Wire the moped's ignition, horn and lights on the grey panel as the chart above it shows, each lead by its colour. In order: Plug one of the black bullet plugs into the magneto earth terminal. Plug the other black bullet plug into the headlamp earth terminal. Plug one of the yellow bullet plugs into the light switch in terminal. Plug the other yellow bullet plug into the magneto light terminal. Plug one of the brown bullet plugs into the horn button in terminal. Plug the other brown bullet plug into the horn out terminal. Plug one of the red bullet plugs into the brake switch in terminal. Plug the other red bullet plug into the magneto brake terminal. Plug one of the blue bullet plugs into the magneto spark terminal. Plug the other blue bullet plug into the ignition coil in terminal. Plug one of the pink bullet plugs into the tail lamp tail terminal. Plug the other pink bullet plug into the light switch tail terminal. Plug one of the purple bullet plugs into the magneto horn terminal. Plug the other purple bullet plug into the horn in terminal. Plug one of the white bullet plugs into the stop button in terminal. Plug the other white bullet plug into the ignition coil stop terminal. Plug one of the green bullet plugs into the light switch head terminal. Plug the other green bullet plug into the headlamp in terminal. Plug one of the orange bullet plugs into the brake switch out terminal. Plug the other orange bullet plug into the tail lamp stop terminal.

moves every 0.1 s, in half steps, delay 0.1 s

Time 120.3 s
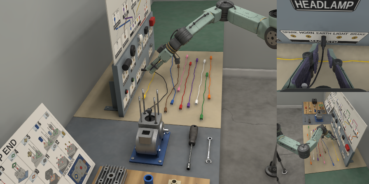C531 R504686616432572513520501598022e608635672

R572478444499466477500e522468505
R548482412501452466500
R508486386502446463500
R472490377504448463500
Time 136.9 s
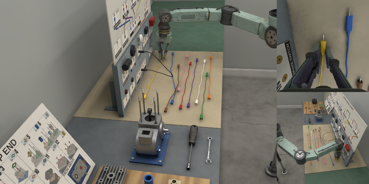C531 R521698677492600502597508476012e616645677

R512434495504488497500
R515426481513468498500e507452499
R517430466520450497500e510446499
R513448455523440496500
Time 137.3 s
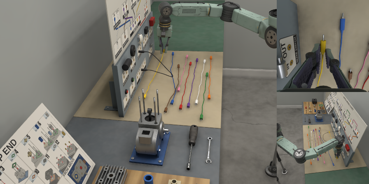C531 R523687675493600505599508487012e617639677

R508462452524436497500
R507472449525434500500
R507472449525436505500e520474504
R507472449523436508500e526478507
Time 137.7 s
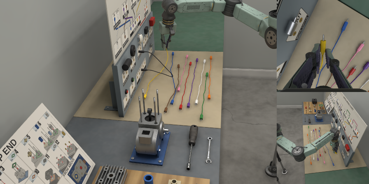C531 R525678666488597519595505532012e619632677

R505470450521436512500e534480509
R505472450518436512500
R499472452517436514500
R482470458515434518500
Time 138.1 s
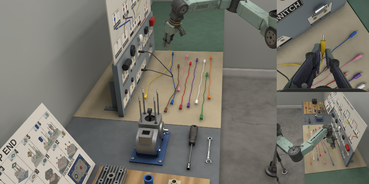C531 R527672655471592525570503571012e625628679

R460472469514436519500e518514510
R441478488511448517500e499512502
R433484502507466513500
R445490508502480508500
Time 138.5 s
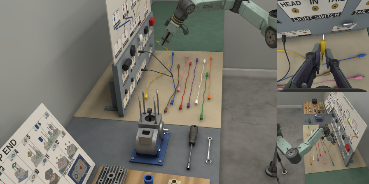C531 R518666649449584516531500595012e627631680

R467494507
R486498504
R496500500500500500500
hold
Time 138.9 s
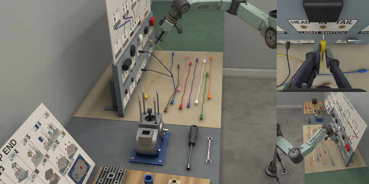C531 R512665650446583514525500597012e625632680

hold
hold
R489498503
R479498505
R477500505
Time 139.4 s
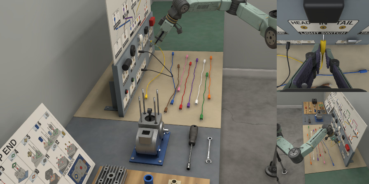C531 R511665650446583514525500597012e624632680

R481500505
R486500504
R492498502
R495498502501500503500
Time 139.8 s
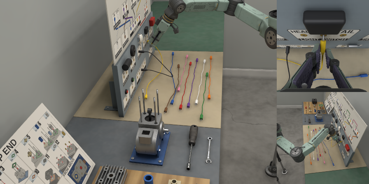C531 R507665651446583513524500597012e621632678

R497494501502498505500
R502488501503498511500
R504482500505498516500e530496512
R504478500504498518500
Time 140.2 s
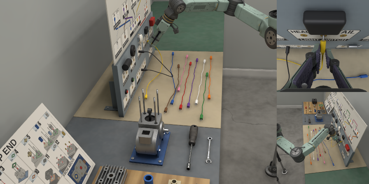C531 R507665651444582514524500597012e622633679

R503478499504498518500
R498480499504498518500
R497482501503496515500
R496488500501496510500
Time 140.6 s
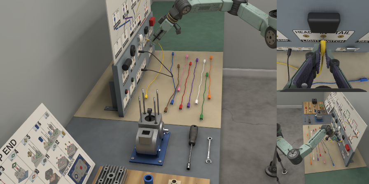C531 R508662651436575515523500597012e627633681

hold
hold
R498496499501500503500
hold
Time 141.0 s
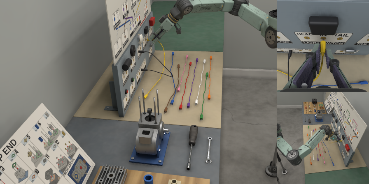C531 R508660651433573515522500598012e628634681

hold
hold
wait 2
R493498501
R487500502
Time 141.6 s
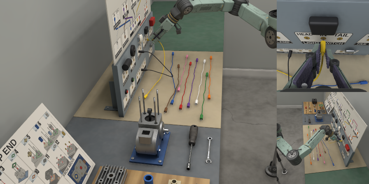C531 R508660651433573515522500598012e628634681

R485500503
R485500503
R480500503
R479502505
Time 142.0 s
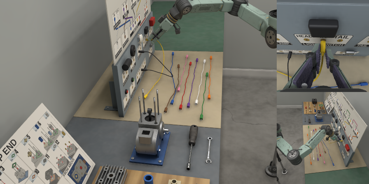C531 R507660651433573515522500598012e627634681

hold
hold
R493500501
R500498500
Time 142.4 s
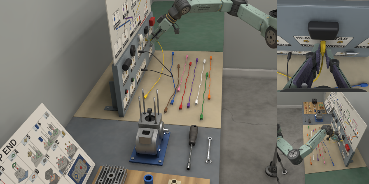C531 R506660652433573515522500598012e626634681

R501498498
R501498498
hold
hold
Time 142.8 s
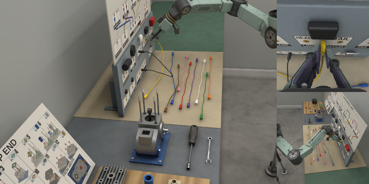C531 R506660652433572515522500598012e627635681

R501498498501500503510
hold
hold
hold
R504500500
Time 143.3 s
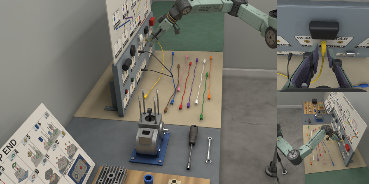C531 R506660651432572515522500598022e627635681

R510496499
R526488494499498497500e520484504
R544478490
R565470486500494496500
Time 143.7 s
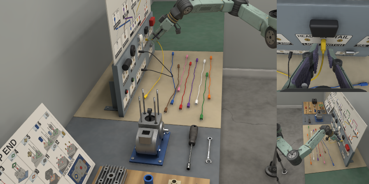C531 R508659651432572515521500598022e629634682

R579466482500490496500
R590460477500484491512e565482511
R600458473500480488500e567478507
R597468453501472482500e550484505
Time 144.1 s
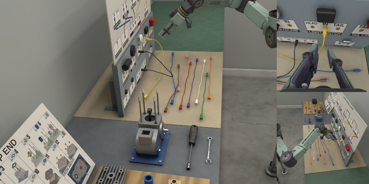C531 R524652647434574511515499599022e640631684

R581486424502460476500e514486499
R547514398505450471500e464486491
R506540382508446468500e414486482
R477558376511444467500e379488470
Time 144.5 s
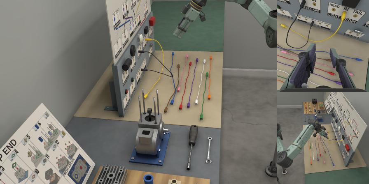C531 R540649633444583496489497599034e644627684

R467562377514446471500e370492458
R468560380516448475500e371490445
R468560380518448476500e369490430
R466560380521450479500e372494418
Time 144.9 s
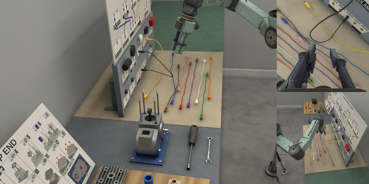C531 R534661608467594488451494587034e618625676

R465562382522450480500e376500406
R452560389523452483500e381504393
R432556408520458488500e394510386
R414550432518464492500e413516393
